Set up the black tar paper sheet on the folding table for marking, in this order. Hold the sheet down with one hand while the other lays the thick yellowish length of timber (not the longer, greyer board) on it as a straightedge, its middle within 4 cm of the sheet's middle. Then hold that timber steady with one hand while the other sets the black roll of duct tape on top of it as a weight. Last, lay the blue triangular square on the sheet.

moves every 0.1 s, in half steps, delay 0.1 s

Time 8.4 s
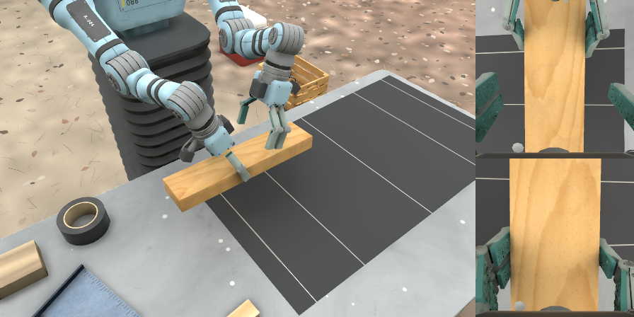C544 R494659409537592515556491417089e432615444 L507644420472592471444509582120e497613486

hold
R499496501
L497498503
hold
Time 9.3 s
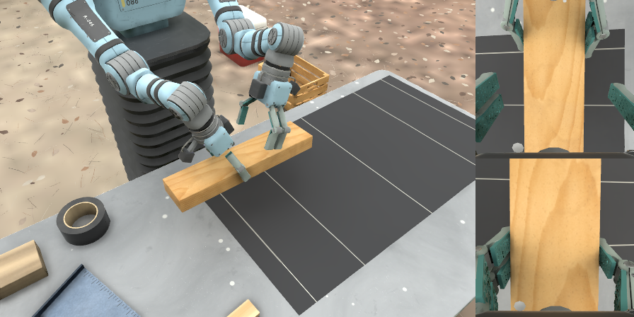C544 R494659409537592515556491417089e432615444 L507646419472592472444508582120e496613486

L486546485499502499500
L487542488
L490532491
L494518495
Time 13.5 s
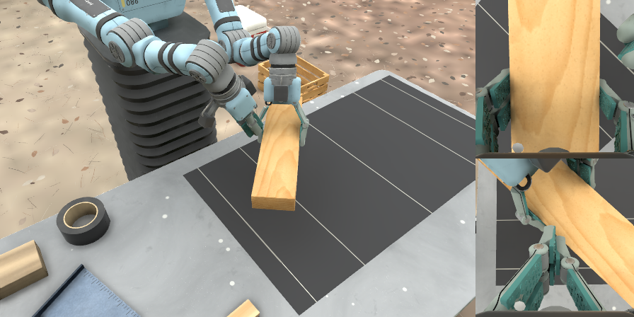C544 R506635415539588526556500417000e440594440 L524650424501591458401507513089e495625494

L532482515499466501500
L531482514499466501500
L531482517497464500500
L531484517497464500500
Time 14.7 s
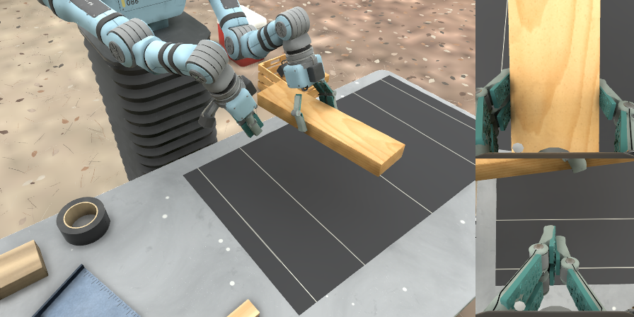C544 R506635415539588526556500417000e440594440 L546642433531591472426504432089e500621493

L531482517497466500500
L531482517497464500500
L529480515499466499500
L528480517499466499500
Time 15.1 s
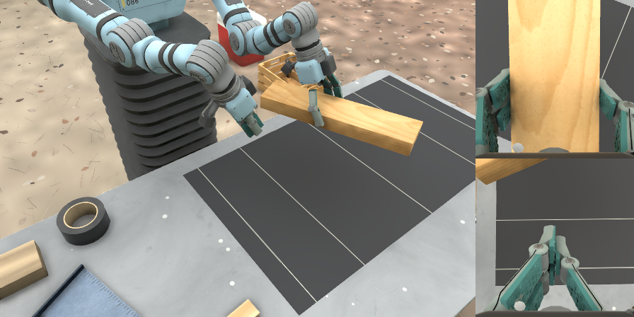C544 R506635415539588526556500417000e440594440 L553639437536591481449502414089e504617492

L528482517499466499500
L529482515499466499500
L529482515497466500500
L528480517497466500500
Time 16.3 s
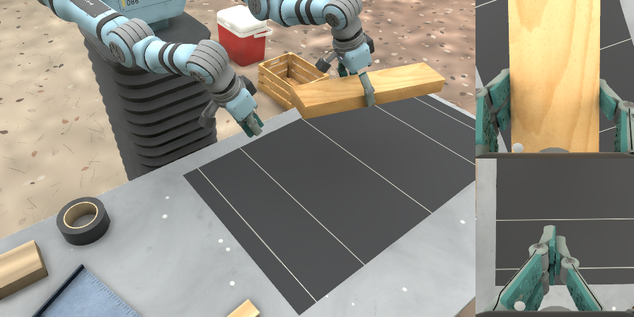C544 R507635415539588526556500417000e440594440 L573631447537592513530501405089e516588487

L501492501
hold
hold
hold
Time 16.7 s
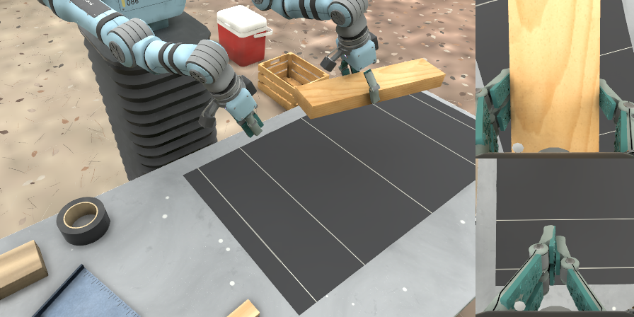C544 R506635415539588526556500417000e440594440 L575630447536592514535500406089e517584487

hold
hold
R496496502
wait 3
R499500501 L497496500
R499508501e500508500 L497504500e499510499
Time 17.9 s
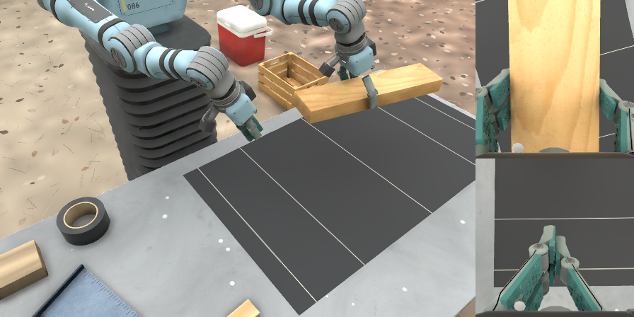C544 R506640415539588526556500417000e439599440 L574635447536592514534501406089e517588487

R499540501e500540500 L497536500e499540499
R497530500e500534500 L497526500e500532500
R497530500e500532500 L497526503e500530500
R499528501e501532499 L499524501e500528500
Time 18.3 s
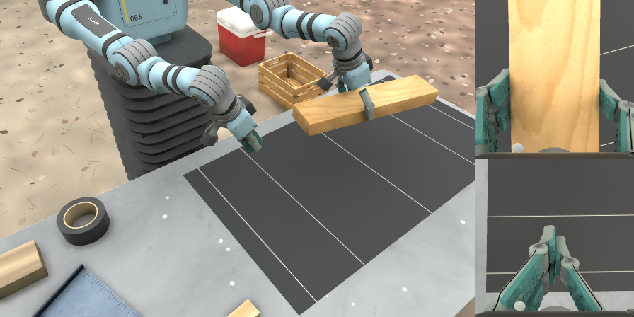C544 R506649415539588526556500417000e439607440 L575643447537592514534500406089e517597487

R499530501e501534499 L497528500e500530500
R499534501e500536500 L497530500e499534499
R497534500e500536500 L497530500e500534500
R497530500e500532500 L497526500e500530500
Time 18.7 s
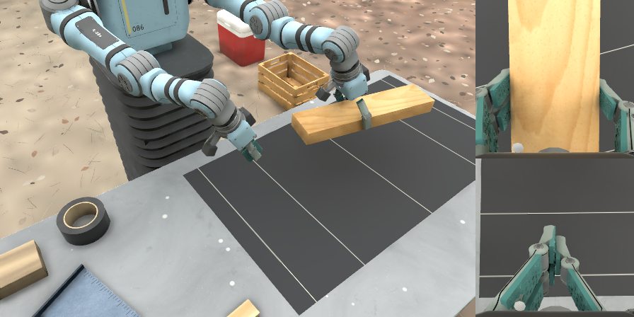C544 R506656415539588526556500417000e439614440 L575651447537592514534500406089e517604487

R499526501e501528499 L497522500e500526500
R499526501e501530499 L497524500e500528500
R499528501e501534499 L499526501e500530500
R497536500e500536500 L499530501e500536497
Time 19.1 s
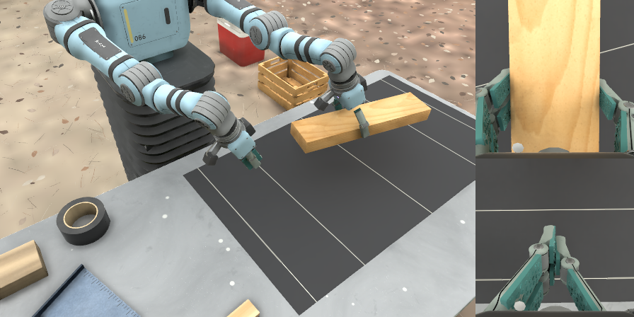C544 R506663415539588526556500417000e439621440 L575658447537592514534500406089e517611487

R497532500e500534500 L497526500e500530500
R499526501e500530500 L497524500e500526500
R499526501e501528499 L497524500e500526500
R499528501e501530499 L499524501e500528500
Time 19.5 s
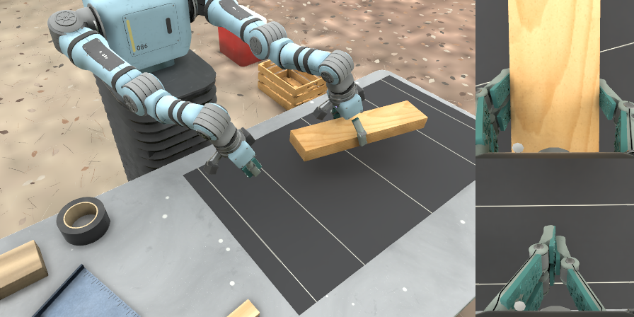C544 R506670415539588526556500417000e439628440 L575665447537592514534500406089e517618487

R497530500e501532499 L499526501e500530500
R499530499e500532500 L497524500e500530500
R500530500e501532499 L497526500e499530499
R499534501e500536500 L497530500e500534500
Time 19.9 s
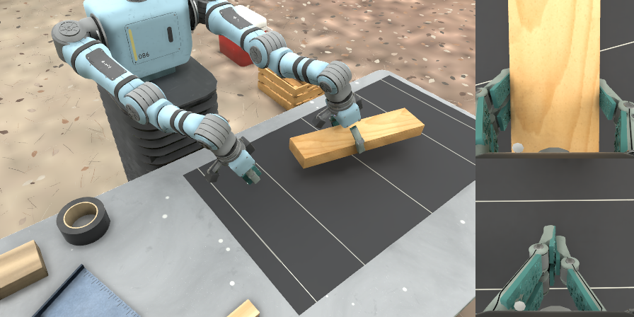C544 R506677415539588526556500417000e439635440 L575672447537592514534500406089e517625487

R499532501e500536500 L497528500e500532500
R499524501e501532499 L497520500e500528500
R499512501e501522499 L499508501e501518499
Re501510499
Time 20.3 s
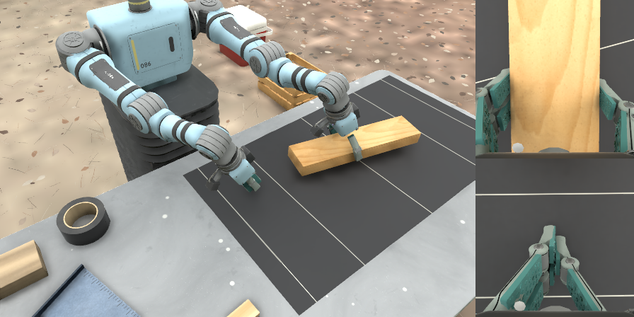C544 R506684415539588526556500417000e439642440 L575679447536592514534500406089e517632487

hold
L497496500
R497500500
hold
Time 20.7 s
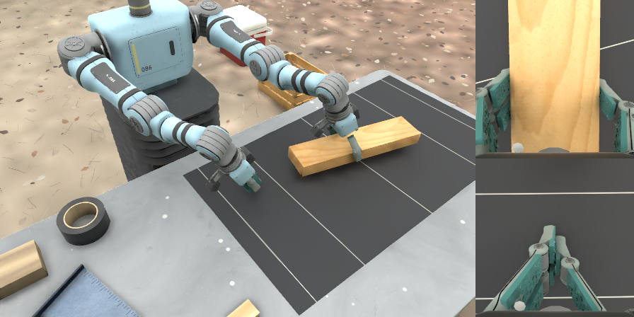C544 R506684415539588526556500417000e440643440 L575679447537592514534500406089e517634487

R497506500
R497520500
R497526500
R499518499
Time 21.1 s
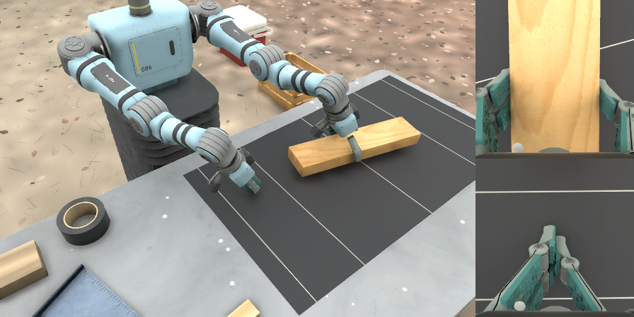C544 R506686415539588526556500417000e439644440 L575679447537592514534500406089e517634487

R499508499
R499506499500500500500
hold
hold
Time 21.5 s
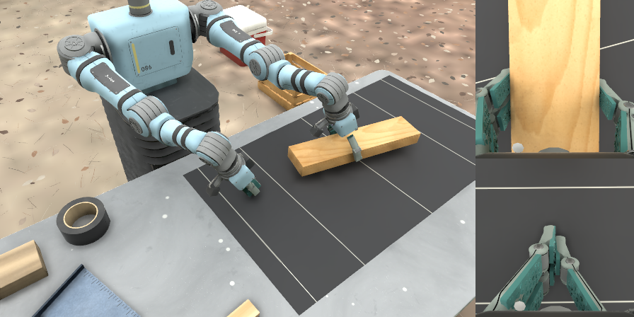C544 R506688415539588526556500417000e439644440 L574679447537592513534500406089e517634487

L499514499
L497532497
L497540497
L498536496500500500500
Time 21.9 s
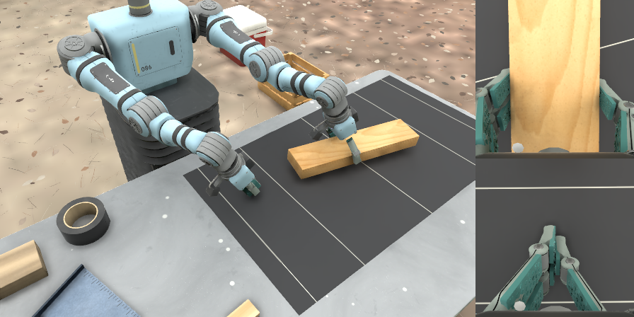C544 R506688415539588527556500417000e439644440 L574683447537592514534500406089e517636487

L497520497
L499506499500500500531
hold
hold
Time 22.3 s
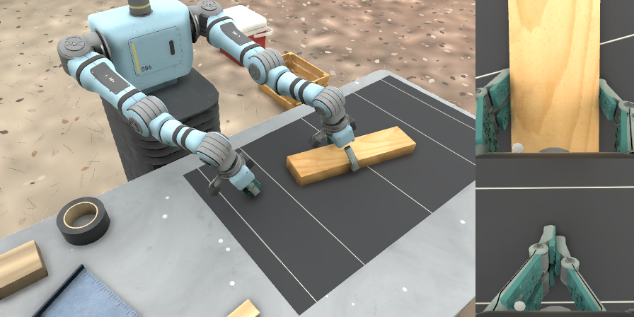C544 R506688415539588527556500417000e439644440 L574688447536592513535500406092e517637487

hold
hold
hold
hold
hold
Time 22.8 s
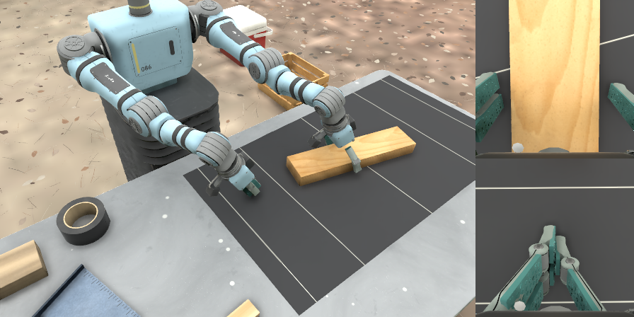C544 R506688415539588527556500417000e439644440 L574688447536592514535500406120e517637487

hold
L501468499
R499500499 L498436496500502500460
R496476496 L491426489500514497460
R488446489501502499540 L483432483501524496460
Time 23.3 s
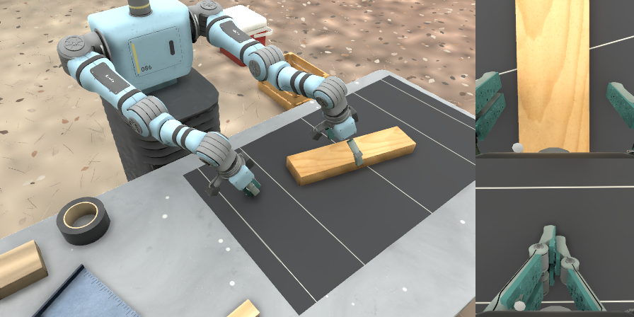C544 R506687415539588527556500417000e439644440 L574679446537592512532500405111e517634487

R462444474504508496540 L478456480503530494460
R434460460507512493540 L475480477501534493462
R415476451507514493533 L474490475502536491500
R408490450505514491500 L473492473502536491500
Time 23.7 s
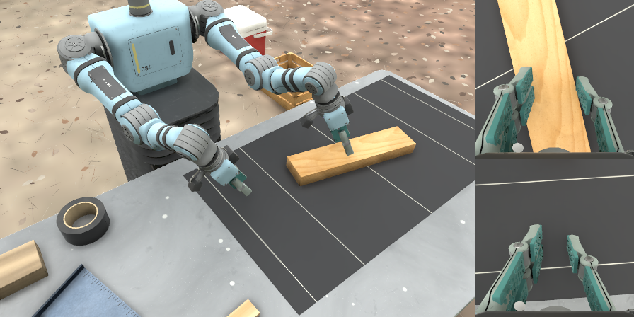C544 R496677408545586526550500414040e435648436 L569670442543590503509499400046e513641486

R414496455501516484500 L473492473501536493500
R421496462496518480500 L476492476501536493500
R415496467496516483500 L476492476501536493500
R406496470498512490500 L476492476501536493500
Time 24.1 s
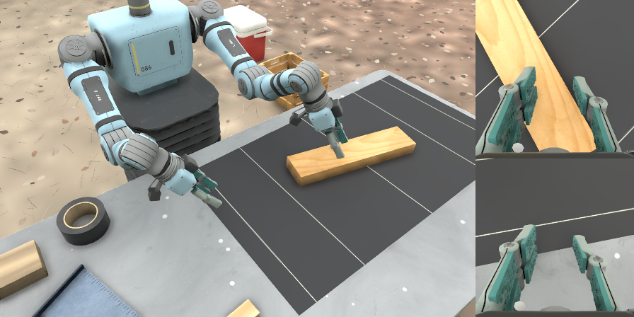C544 R477675399558580517538493408045e419662431 L563669436548587491481500402045e509649485

R399496469501508496500 L473492473501536493500
R398496473503506497500 L474492475501536493500
R395496479501504499500 L474490475501536493500
R394496483500502503500 L474490475501536493500
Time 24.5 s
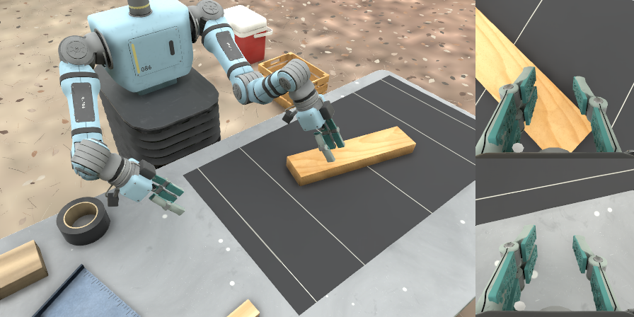C544 R455674394562577512531490405045e398668426 L558667431549585478455503411045e505653485

R392496489 L474490475501536493500
R395496495500500506500 L476492476500534494500
R395494500499498510500 L474492475500534494500
R394494507502494513500 L476492476501534493500
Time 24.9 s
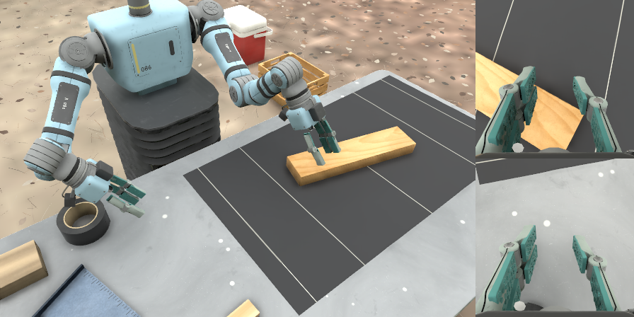C544 R432673392560579511530490405045e375666425 L552665425545582466433506426045e502656485

R393496512504492517500 L476490476500534492500
R393494517504490520500 L477492477498534493500
R399494525504490517500 L481494483500528494500
R405496528504490514500 L487496488500520497500
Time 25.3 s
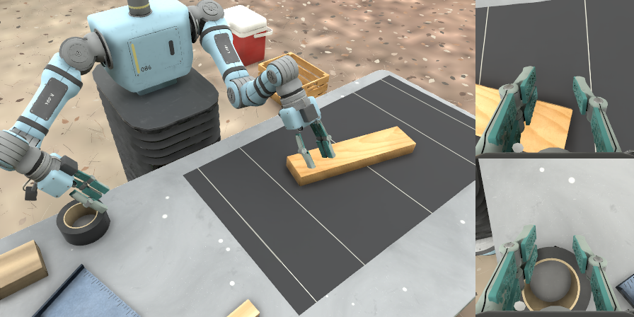C544 R409672395550585515536495407045e355658426 L547663420540580455417510445045e501657484

R424496526503492511500 L493496493500510500500
R444496520503494508500
R470498513503496505500 L500500500500500500500
R489498506
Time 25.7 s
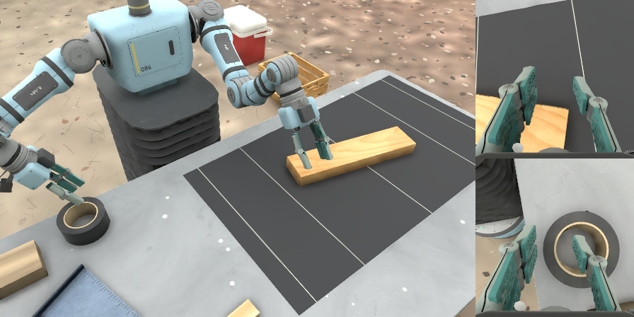C544 R395671400544588519540499409045e338647433 L545662418537580452413511451045e501657484

hold
R500500500
hold
hold
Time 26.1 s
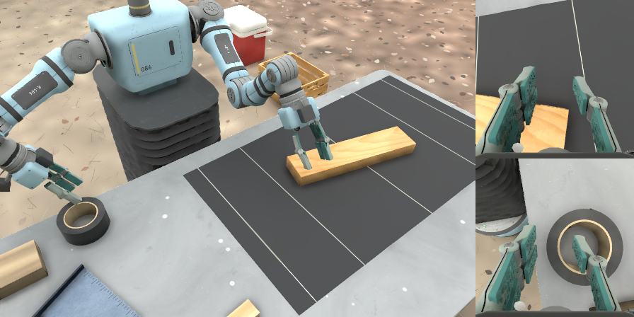C544 R394671401543588519541500409045e337646433 L545662418537579452413511451045e501657484

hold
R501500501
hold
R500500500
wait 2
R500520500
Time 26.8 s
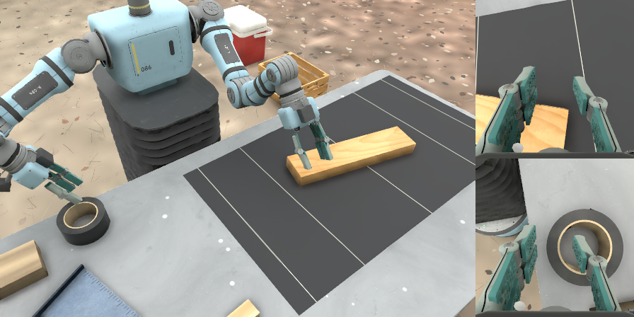C544 R394671401543588520541500409045e337646433 L545662418537579452413511451045e501657484

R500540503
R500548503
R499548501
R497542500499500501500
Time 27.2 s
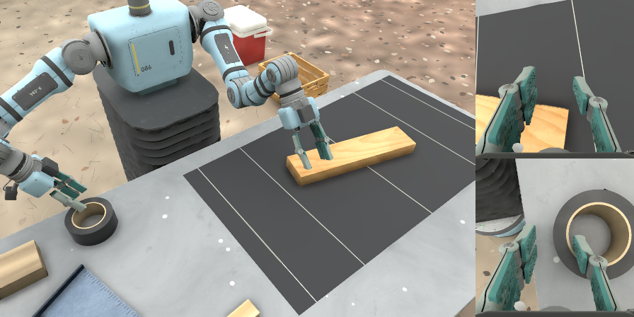C544 R394679401543588520541500409046e335647435 L545662418537579452413511451045e501657484

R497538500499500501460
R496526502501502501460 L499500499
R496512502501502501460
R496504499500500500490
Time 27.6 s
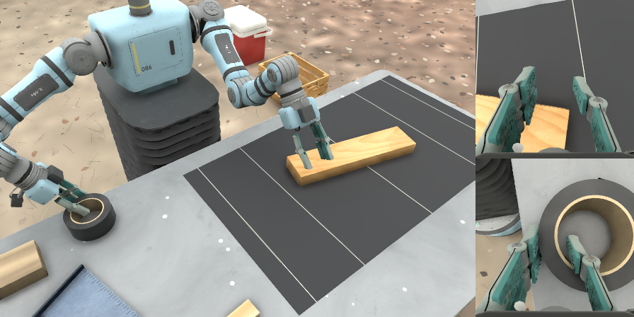C544 R395685401543588519541500409025e335649437 L545662418537579452413511451045e501657484

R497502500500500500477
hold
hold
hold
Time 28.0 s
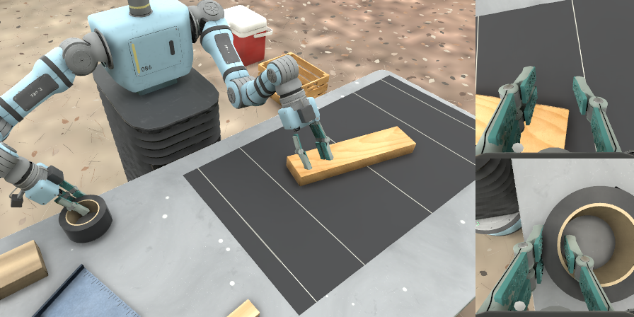C544 R394685401543589519541500409022e334649437 L545662418537579452413511451045e501657484

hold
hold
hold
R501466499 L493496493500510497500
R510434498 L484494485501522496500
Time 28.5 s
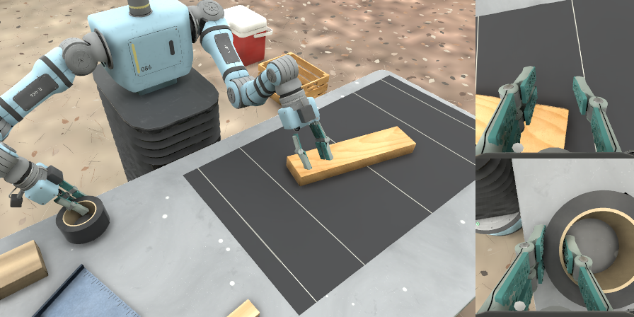C544 R394685401542589519541500409021e334649437 L545662418537579452413511451045e501657484

R539430495496500496500 L479492481500530494500
R573442490492500491500 L476492479500534494500
R597468487491500486500 L476492476501534493500
R611490487488500484500 L476492476501536493500
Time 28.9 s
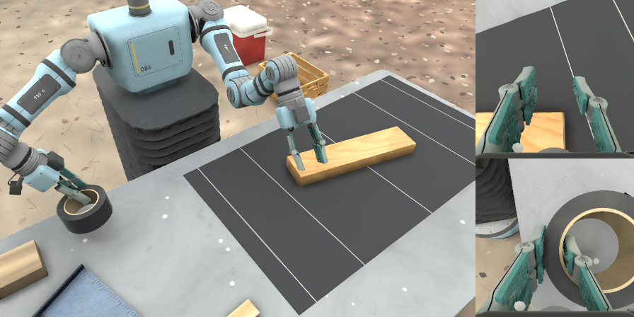C544 R402672400544588516541497409021e344653430 L540661415530578446406515470045e501656484

R613500488486502480500 L475492477500536494500
R610500491483504477500 L475490477500534494500
R612500495483502480500 L473490479498534493500
R610500497486500482500 L475490480498534493500
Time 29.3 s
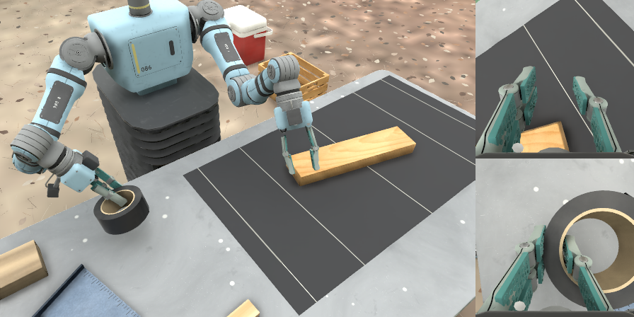C544 R426672397555583508538483409021e365665426 L535659409519577440402521496045e501654483

R610502499488500489500 L476490479500534494500
R609502501488500492500 L475490477500534494500
R609500504488498495500 L476490479500534494500
R609500507490496499500 L475490477500534494500
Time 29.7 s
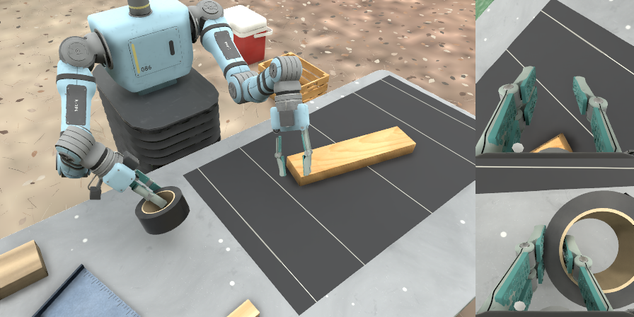C544 R450673396562579502537473411021e390671428 L529657404507577436406526521045e502651482

R607500510493492505500 L475490480500534494500
R607502512493490507500 L478490483500532494500
R606502517493490507500 L484492485500524494500
R606500520493490507500 L485494489498518496500
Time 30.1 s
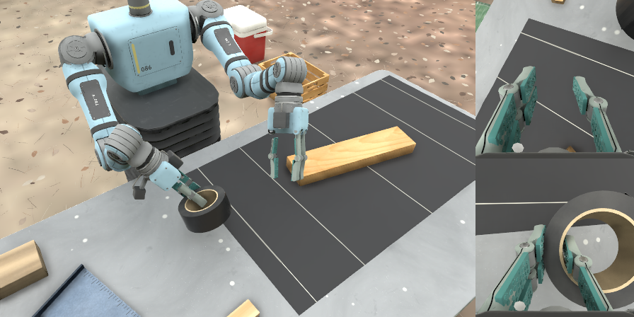C544 R474674397558581503544471415021e416667433 L524656399494577436415530544045e503644481

R600500520492492503500 L491496495499510499500
R597498520489492498500
R582498517488494495500
R559498512491496495500
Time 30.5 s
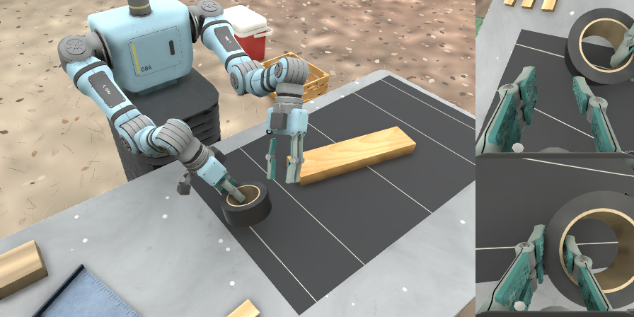C544 R497675401554584504552470420021e432657438 L522655398490577437420532551045e504641480

R530498505
R507498501497500497500
hold
hold
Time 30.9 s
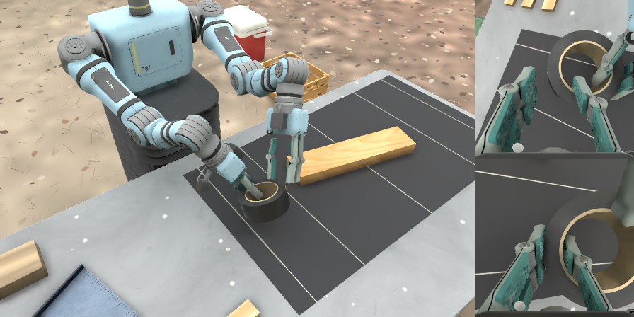C544 R505675402555583502553466422021e436654441 L522655398490577437420532551045e504642480

hold
hold
L498514487500500497500
L496528475498500493500
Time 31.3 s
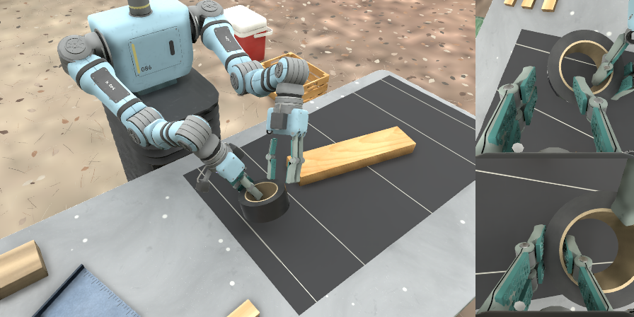C544 R505675402555583501553466422021e436654441 L522655397490577437420532551045e504642480

L493534469498498493500
L492536466498498493500
R500498500499500499500 L496532472498498493500
L496524478498498493500
